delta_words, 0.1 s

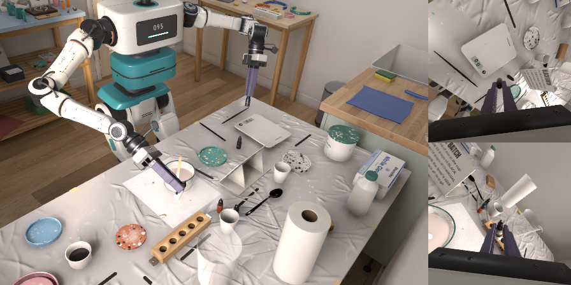R -48 778 792, 76 49 -43, -12 -55 -83, 19. L 206 717 1325, -7 90 -42, 37 -37 -85, 14. Base. Camera 903, 5 60 80, 100 -8 0

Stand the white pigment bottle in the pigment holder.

R right 6 down 9 near 41 tipaway 8 cw 6 tipright 11 close 6 L right 0 close 4 B500500500
